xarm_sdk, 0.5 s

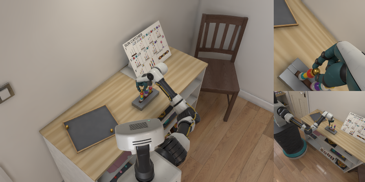R 517 -511 935, 0 0 -100, 95 32 0, 0, tips 7 36 125, 23 56 126, 6 44 70, -10 40 62, -21 40 57. Base. Camera -227 303 2063, 48 -50 -72, -72 -70 0
arm.set_servo_cartesian([517.4, -510.7, 935.4, -179.9, 0.2, 108.5])
arm.set_gripper_position(0)
arm.move_thumb(7.0, 35.9, 124.9)
arm.move_index(23.4, 55.8, 126.2)
arm.move_middle(6.4, 44.3, 70.5)
arm.move_ring(-9.7, 40.4, 62.2)
arm.move_little(-21.0, 39.7, 56.6)
base.move(0.0, 0.0, 0.0)

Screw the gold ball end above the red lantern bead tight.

arm.set_servo_cartesian([517.2, -511.3, 935.4, -179.9, 0.3, 108.5])
arm.set_gripper_position(1)
arm.move_thumb(17.6, 43.6, 122.4)
arm.move_index(18.2, 48.7, 123.2)
arm.move_middle(6.4, 44.2, 70.0)
arm.move_ring(-9.8, 40.9, 61.7)
arm.move_little(-20.6, 39.8, 56.7)
base.move(0.1, 0.1, 0.0)
